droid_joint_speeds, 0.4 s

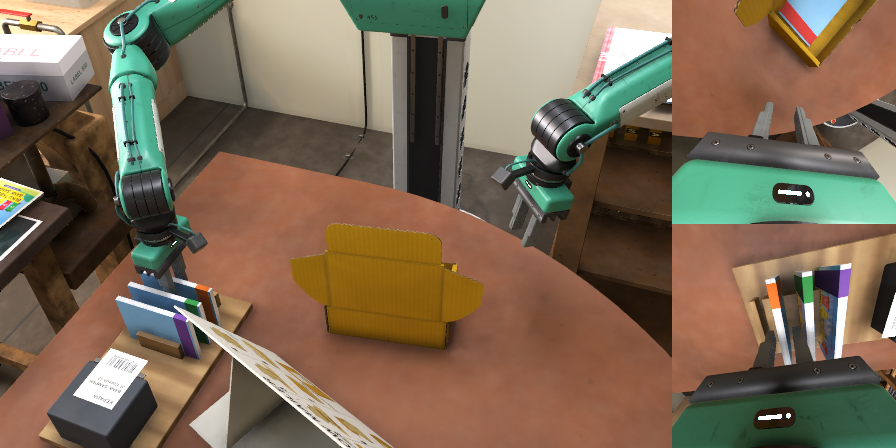R joints 68 37 -83 67 76 -78 -53, 704 -302 111, 0 0 -100, 99 -10 0, 25. L joints 91 59 -110 111 89 -64 -5, 532 281 202, 2 -17 -99, -83 -56 8, 32. Torso joints 705. Base. Camera 1429 283 1011, -70 -26 -67, -29 96 -7

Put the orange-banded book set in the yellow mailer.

[-0.01, -0.01, 0.00, -0.01, -0.01, 0.01, 0.00, 1.00, 0.00, 0.00, 0.00, 0.00, 0.00, 0.00, 0.00, 0.71, 0.000, 0.000, 0.000, 0.000]
